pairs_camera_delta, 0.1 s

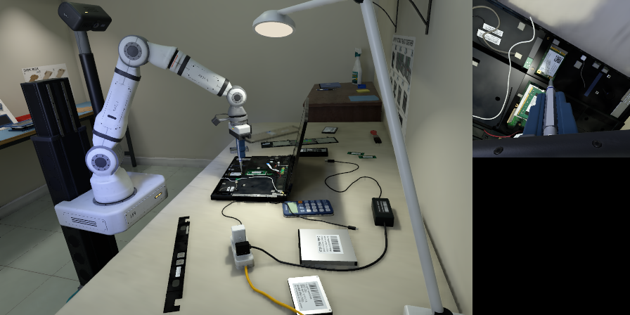R 20 -14 1208, 9 93 35, -35 -30 89, 11. Base. Camera 505, -9 -93 -35

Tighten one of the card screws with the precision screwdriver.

position x=-1 y=-3 z=+2 rotation rx=-2.1 ry=-21.9 rz=-8.2 grip=-11 | base forward=+0 left=+0 turn_left=+0.0
